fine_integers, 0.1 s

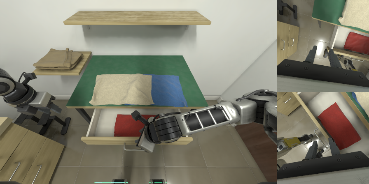R 257 -7 875, 17 34 -92, 91 -41 2, 37. L 339 370 960, 16 0 -99, 2 -100 0, 40. Base. Head 0 50. Camera 117 0 1350, 64 0 -77, 0 -100 0
25730,-704,87502,-24294,-15856,-4999,3690,33911,37041,96045,31304,309,2499,3965,0,0,0,17,8724

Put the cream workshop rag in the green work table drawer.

27125,-79,89448,-25104,-14419,-5083,3840,38017,35717,96822,31175,-303,3457,3965,6,0,0,17,8719
